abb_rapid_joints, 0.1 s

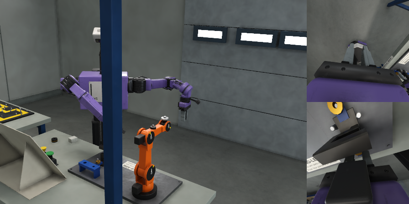R joints 110 -8 46 87 -45 -56 141, 436 58 57, 0 0 -100, -78 -62 0, 27. L joints 96 128 90 123 -50 -119 -90, 247 550 214, 0 -1 -100, 82 -57 1, 26. Torso joints 747. Base. Camera 2075 148 925, -95 10 -31, 9 100 3
T_ROB_R: MoveAbsJ [109.9,-8.1,45.6,86.9,-44.8,-55.6,141.1], vmax, fine, tool0;
T_ROB_R: g_MoveTo 26.9;
T_ROB_L: MoveAbsJ [96.4,127.8,90.2,122.9,-49.9,-118.7,-89.7], vmax, fine, tool0;
T_ROB_L: g_MoveTo 25.5;
Set_torso [747.0];
Set_base [0.0,0.0,0.0];

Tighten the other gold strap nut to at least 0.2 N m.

T_ROB_R: MoveAbsJ [106.0,-4.4,50.3,87.0,-50.6,-60.9,115.7], vmax, fine, tool0;
T_ROB_R: g_MoveTo 41.9;
T_ROB_L: MoveAbsJ [96.4,127.8,90.2,123.0,-49.9,-118.7,-89.7], vmax, fine, tool0;
Set_base [0.1,0.0,0.0];
